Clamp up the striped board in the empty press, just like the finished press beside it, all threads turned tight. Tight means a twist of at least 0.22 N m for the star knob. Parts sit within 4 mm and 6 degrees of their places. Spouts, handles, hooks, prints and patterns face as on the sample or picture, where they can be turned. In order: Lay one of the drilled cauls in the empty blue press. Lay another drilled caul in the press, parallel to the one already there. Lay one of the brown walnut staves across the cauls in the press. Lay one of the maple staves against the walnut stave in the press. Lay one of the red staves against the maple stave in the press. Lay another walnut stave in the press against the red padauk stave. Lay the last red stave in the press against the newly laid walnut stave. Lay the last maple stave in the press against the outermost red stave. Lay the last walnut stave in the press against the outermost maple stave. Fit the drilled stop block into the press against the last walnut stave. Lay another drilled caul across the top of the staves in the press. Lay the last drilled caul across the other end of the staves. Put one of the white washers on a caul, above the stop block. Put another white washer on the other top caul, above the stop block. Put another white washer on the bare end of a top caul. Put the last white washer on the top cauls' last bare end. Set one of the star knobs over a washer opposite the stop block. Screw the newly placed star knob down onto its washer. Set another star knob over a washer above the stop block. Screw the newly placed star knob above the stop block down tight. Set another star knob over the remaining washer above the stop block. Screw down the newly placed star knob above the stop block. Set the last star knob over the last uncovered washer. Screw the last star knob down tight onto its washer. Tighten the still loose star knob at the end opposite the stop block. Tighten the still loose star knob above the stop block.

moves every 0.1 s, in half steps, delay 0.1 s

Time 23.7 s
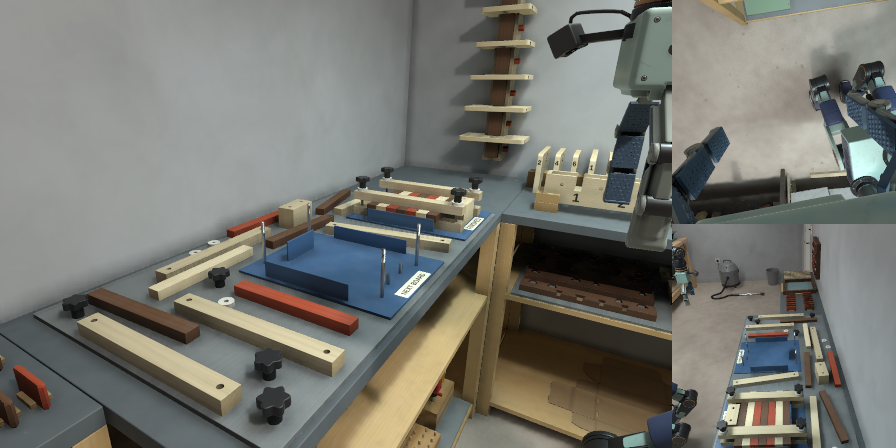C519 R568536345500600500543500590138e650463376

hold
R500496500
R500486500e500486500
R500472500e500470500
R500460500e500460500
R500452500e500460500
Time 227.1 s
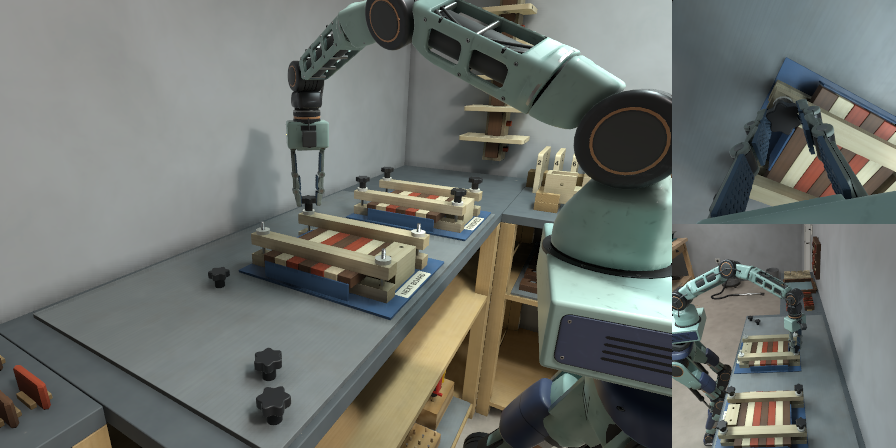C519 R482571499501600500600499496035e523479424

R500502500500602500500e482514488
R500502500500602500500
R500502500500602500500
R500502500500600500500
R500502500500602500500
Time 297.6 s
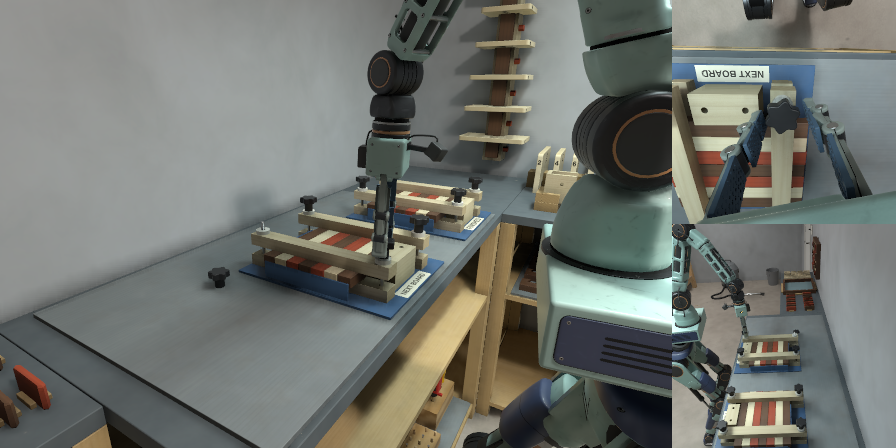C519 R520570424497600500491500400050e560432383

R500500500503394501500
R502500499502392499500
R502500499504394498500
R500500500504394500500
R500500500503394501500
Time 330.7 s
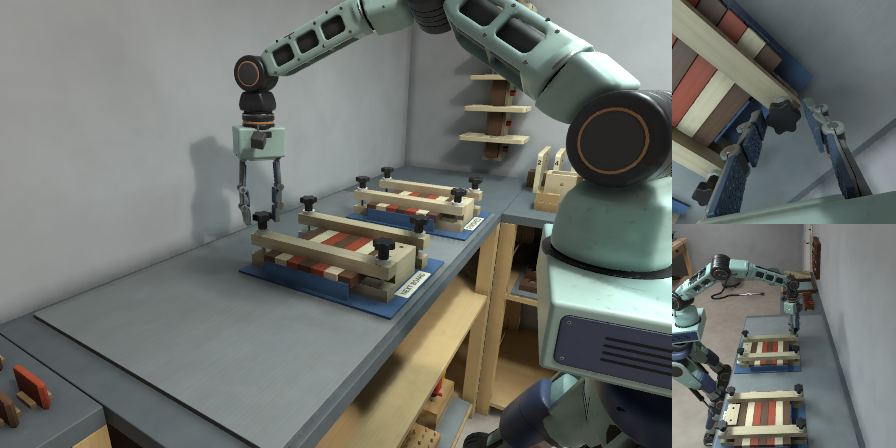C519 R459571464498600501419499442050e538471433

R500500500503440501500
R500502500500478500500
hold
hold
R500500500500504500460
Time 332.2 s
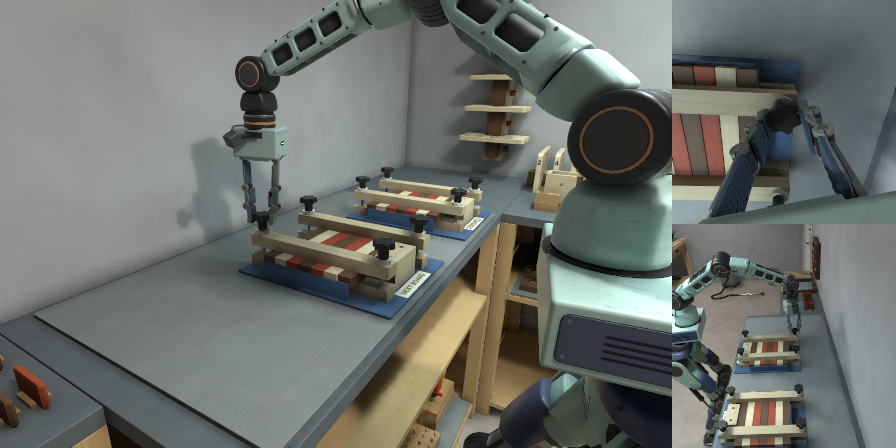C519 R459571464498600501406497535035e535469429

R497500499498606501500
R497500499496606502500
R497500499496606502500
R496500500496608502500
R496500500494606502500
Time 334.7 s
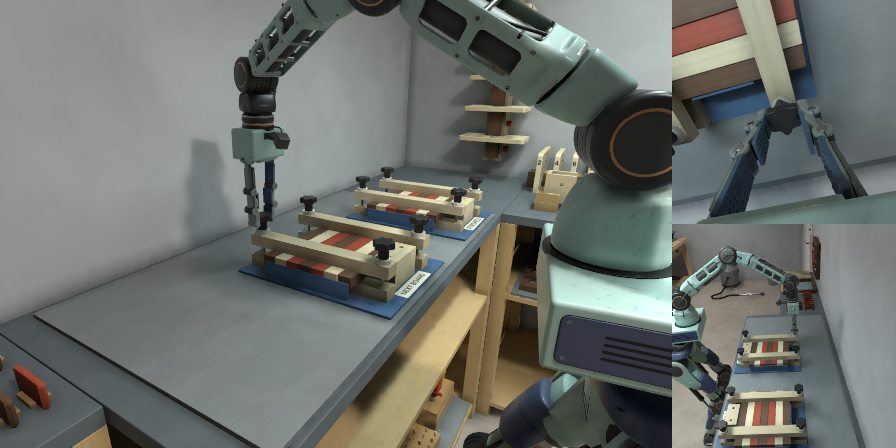C519 R459571464499600502439501421035e513470399

hold
hold
R500500500497498503515
R500500500497492503500
R500500500498476501500
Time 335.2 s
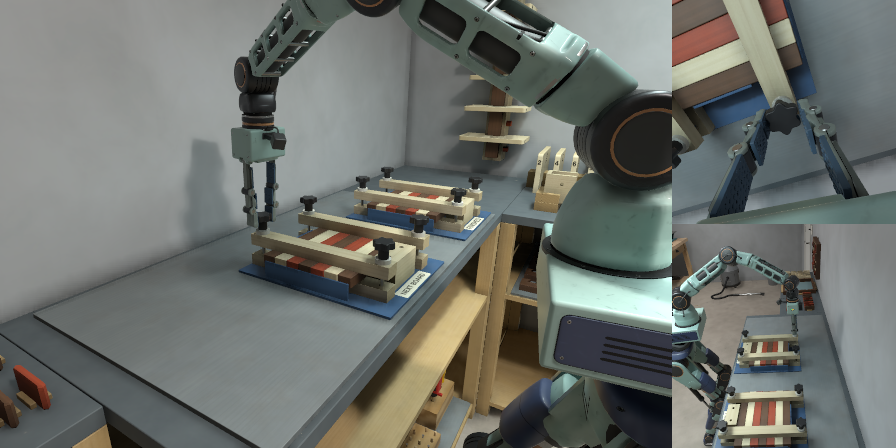C519 R459571464497600501439499421048e513469399

R500500500500456500500
R500500500502428499500
R502500499502406499500
R500500500502396499500
R500500500504394500500
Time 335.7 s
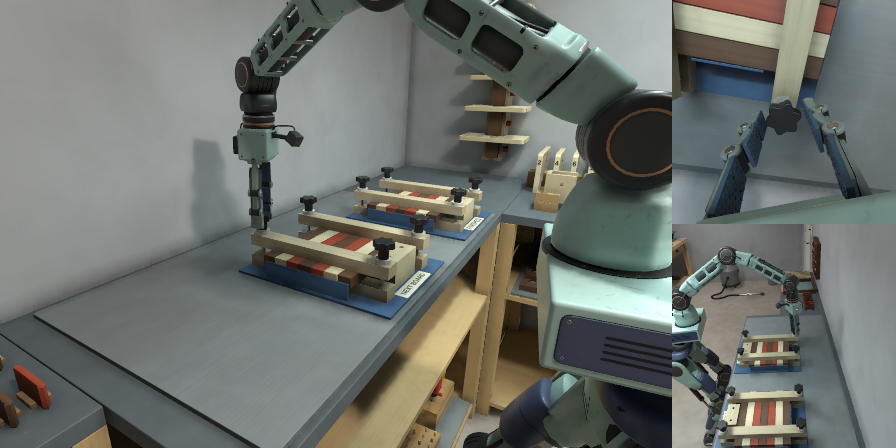C519 R459571464498600501507501400050e516468404

R500500500504394500500
R500498500502392499500
R499500503502394499500
R500500500504394498500
R500500500504392498500
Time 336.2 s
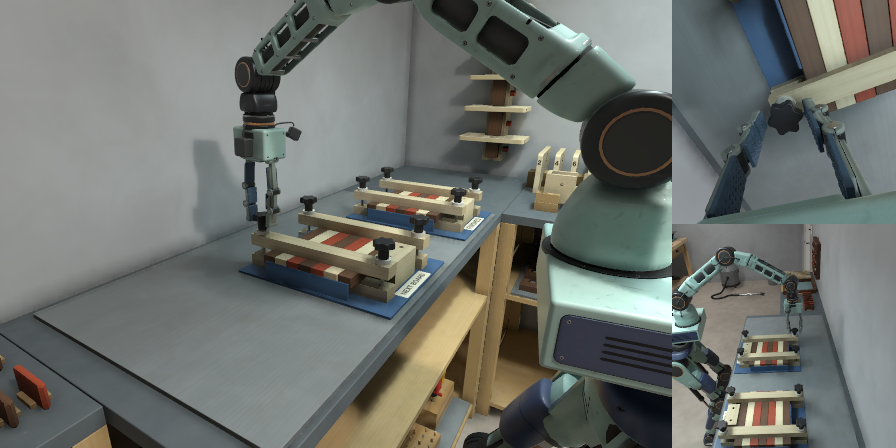C519 R459571464498600501588503453050e521466409

R500500500502394499500
R500500500502394499500
R500500500504394498500
R500500500504392498500
R500500500502392499500
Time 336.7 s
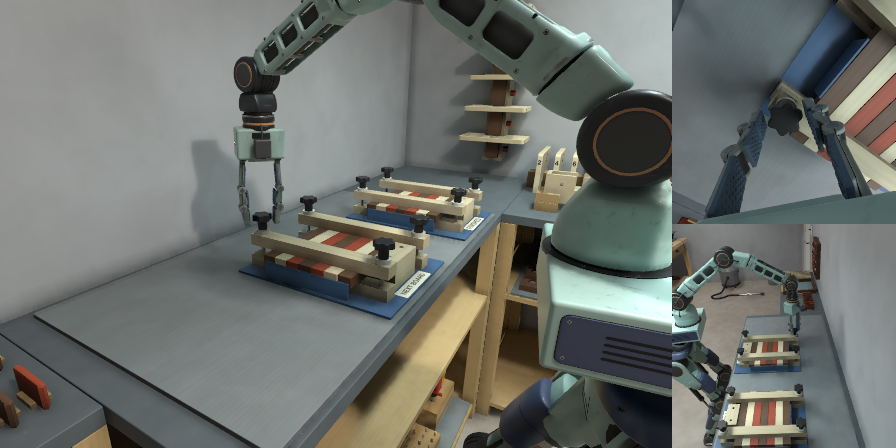C519 R459571464498600501586501550050e525465415

R500500500502396499500
R500500500502396499500
R500500500504394498500
R500500500504394500500
R502500499502394499500e521506528
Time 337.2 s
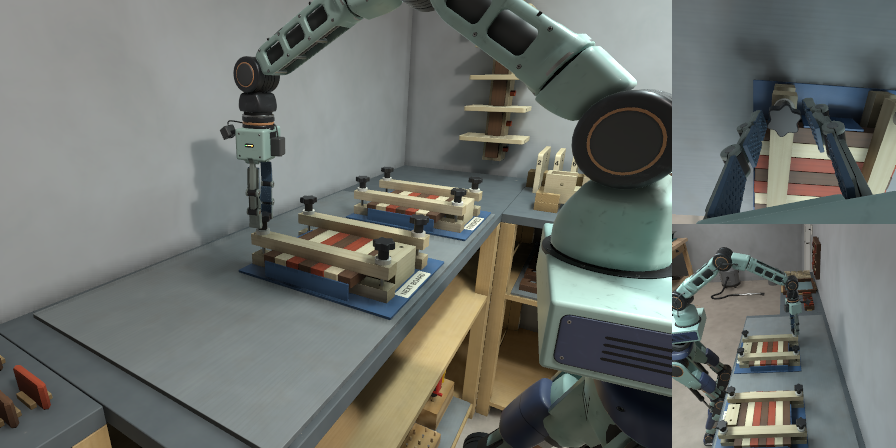C519 R459571464497600501504499600050e529466420

R500500500502392499500
R501500502504394498500
R500500500504396498500
R499500498502394499500
R500500500502394499500
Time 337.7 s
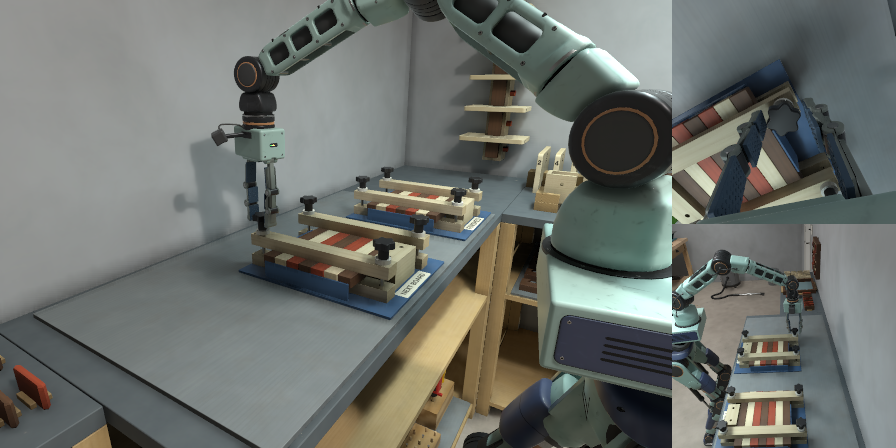C519 R459571464498600501423498564050e533467426

R500500500504396498500
R500502500504394498500
R500502500502392499500
R501500502502396499500
R500500500504394500500
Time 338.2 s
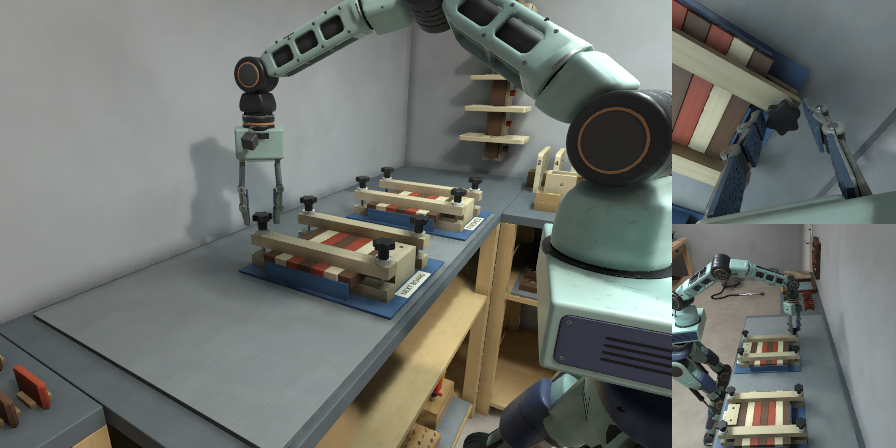C519 R459571464498600501408498460050e537471432

R500500500504400500500
R500500500502438499500
R500500500500480500500
hold
hold
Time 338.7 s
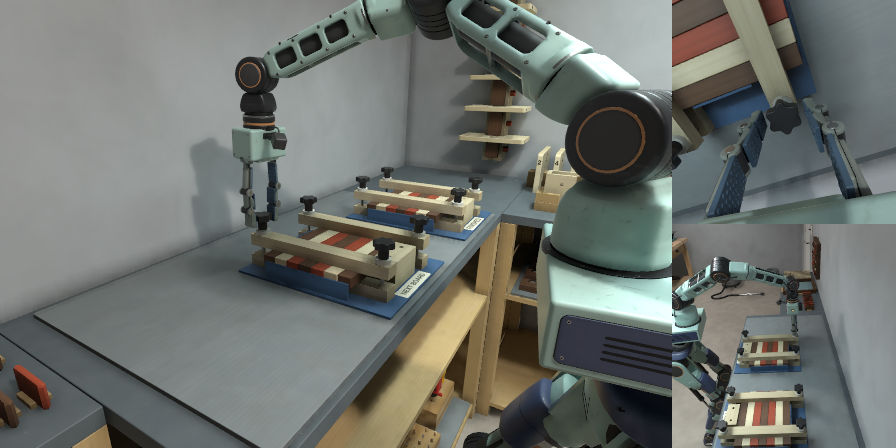C519 R459571464497600501438499422050e539472435

R500500500500504500460
R500500500500510500460
R500500500498524501460
R500500500498544501463
R500500500498572501500e495496493
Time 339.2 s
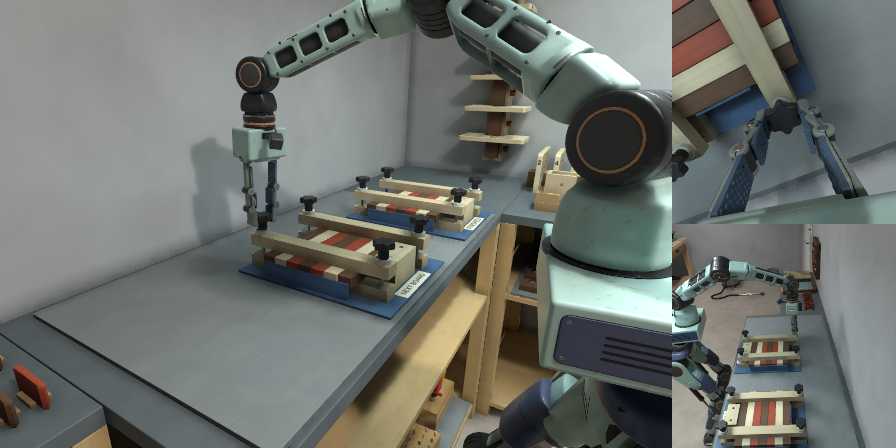C519 R459571464497600501424499435035e538472434

R500500500496594502500
R500500500496604502500
R499500498496606502500
R499500498496608502500
R497500499496608502500
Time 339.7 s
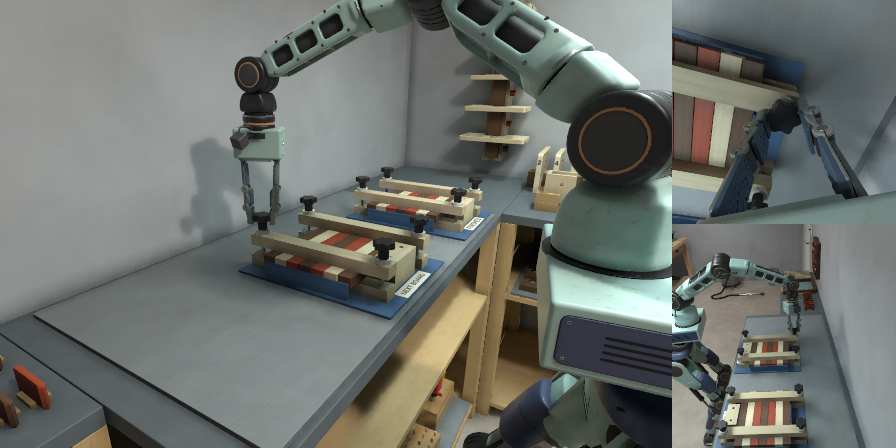C519 R459571464498600501401498515035e536470430

R497500499496608502500
R497500499497606503500
R497500499495604504500
R496500500494606502500
R496500500494608502500
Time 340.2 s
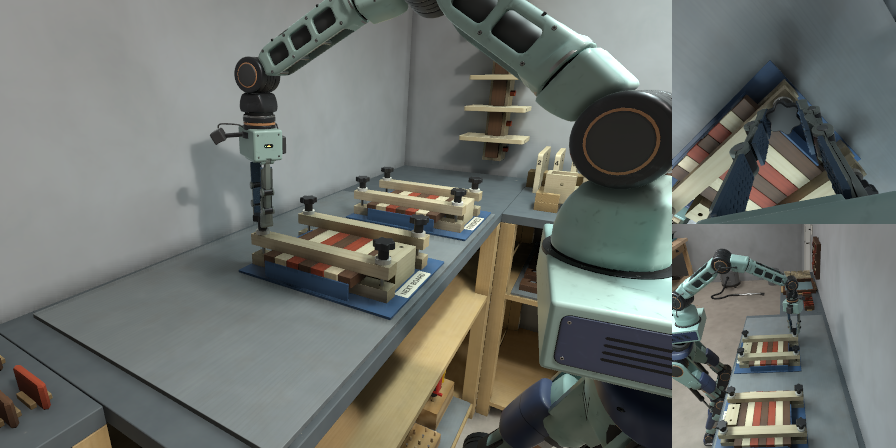C519 R459571464498600502471498596035e531466423

R496500500495606504500
R496500500495606504500
R496500502495606504500
R496500502495606504500
R496500502495608504500
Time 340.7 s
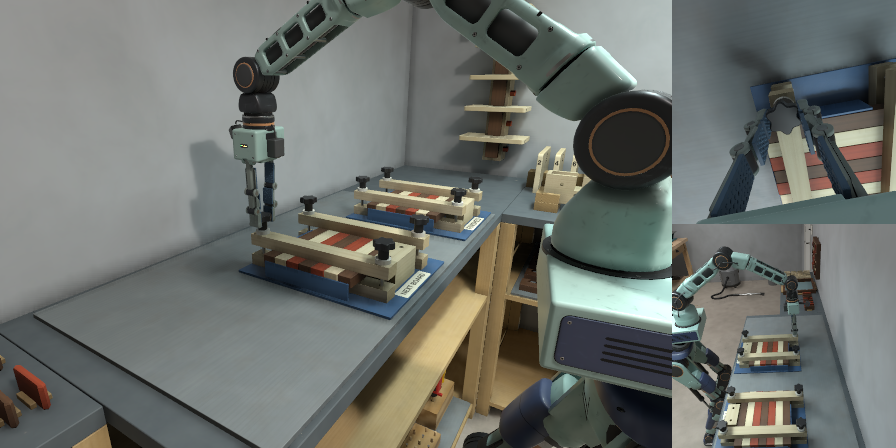C519 R459571463499600502557499582035e527465417

R496500502493606505500
R496500502494608507500
R497500503496606506500
R497502503496606506500
R499502503496606506500
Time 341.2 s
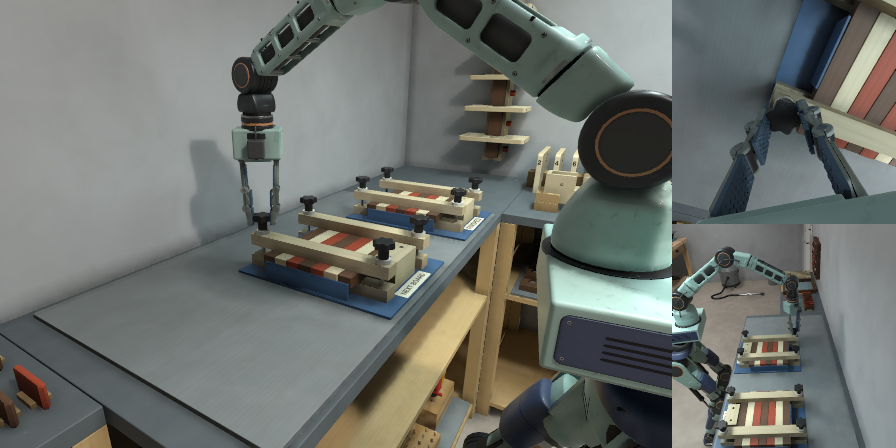C519 R459571463499600501599501485035e521466411

R499502503498606505500
R499502503498608505500
R499502503498608505500
R499502503497606503500
R501502502497606503500
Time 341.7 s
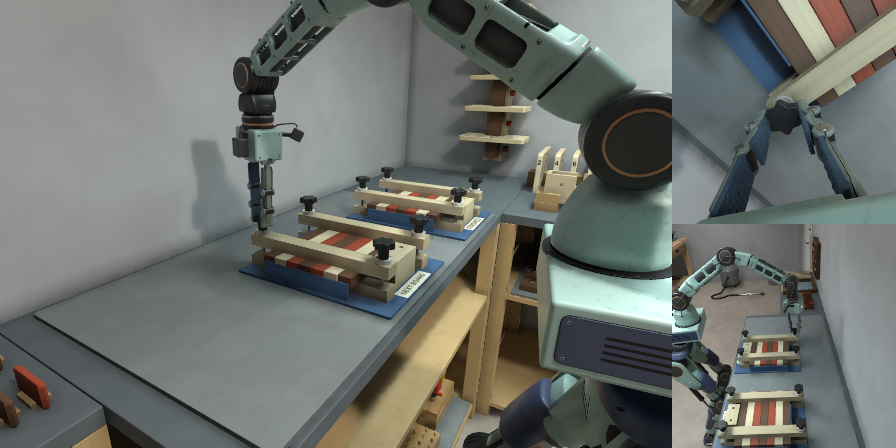C519 R459571464499600501540502408035e517468405

R500502500497608503500
R500502500497606503500
R500502500495606504500
R500502500495600504500
R500502500496562502500
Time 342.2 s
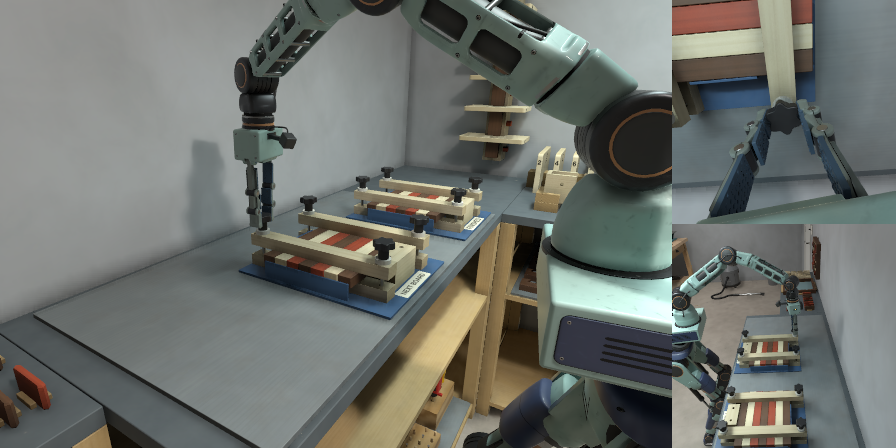C519 R459571464498600502445501416035e513470399

R500502500496522502500
hold
hold
R500502500496496502515
R500502500496492502500
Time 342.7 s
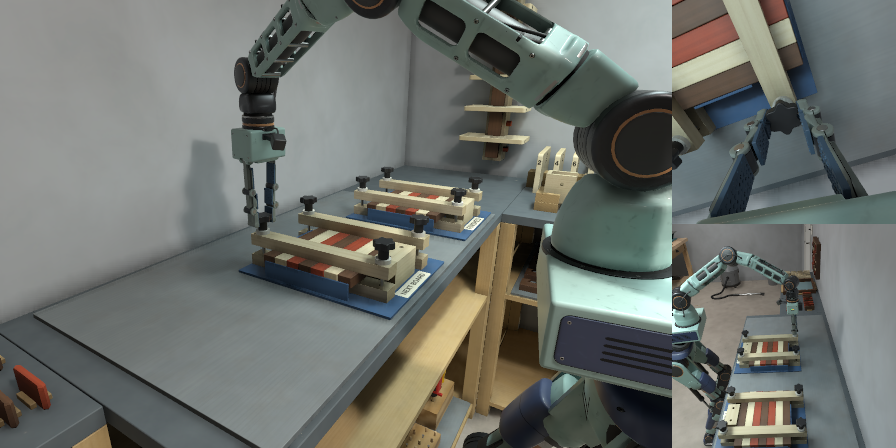C519 R459571464498600502438500421037e513470398

R500500500498476501500
R500500500500456500500
R500500500503428501500
R500500500503406501500
R500498500502396499500
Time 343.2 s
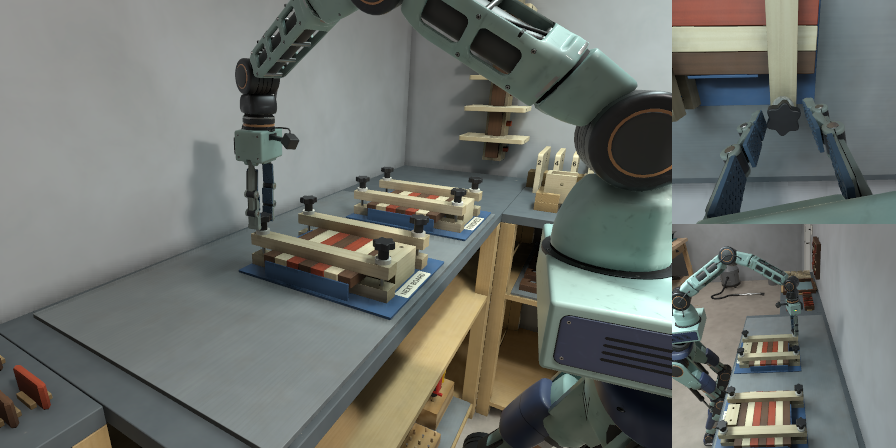C519 R459572464497600501477501403050e514469401

R500498500502394499500
R500500500504394498500e520490526
R500500500504392498500
R498500501502394499500
R500500500502394499500
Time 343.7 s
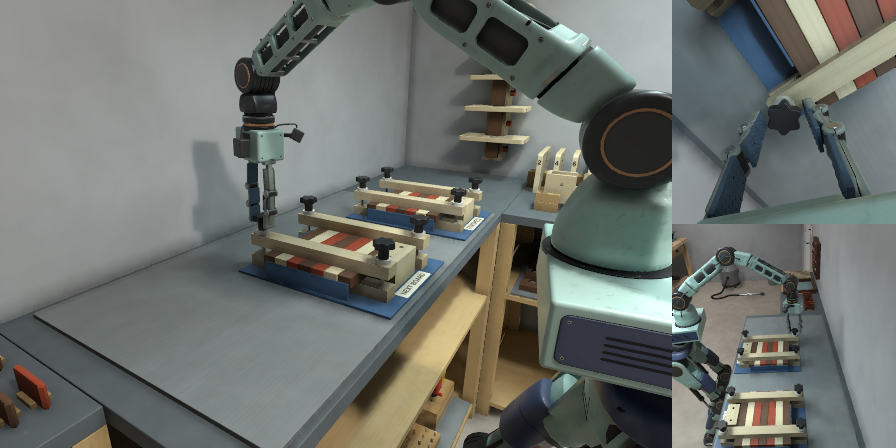C519 R459571464498600501570502429050e519466407

R500500500504394500500
R500500500504394500500
R500500500502394499500
R501500502502392499500
R500500500504394498500
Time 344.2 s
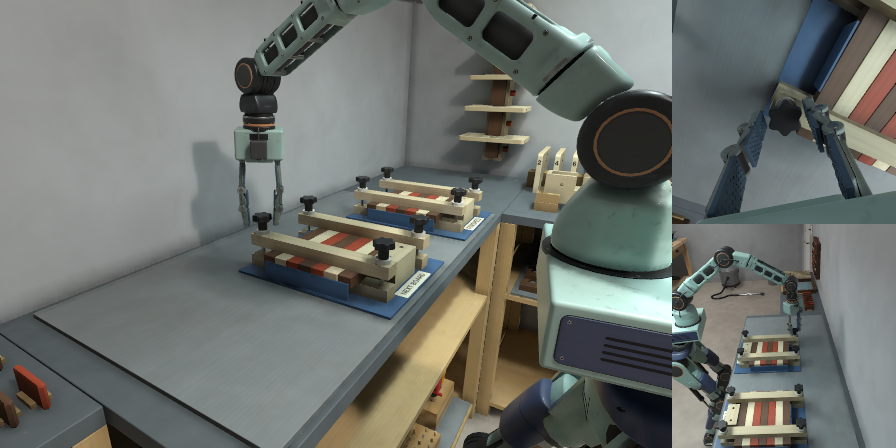C519 R459571464497600501598503522050e524465413

R500498500504394498500
R500498500504396498500
R501500502502394499500
R500502500502394499500
R500502500504394498500
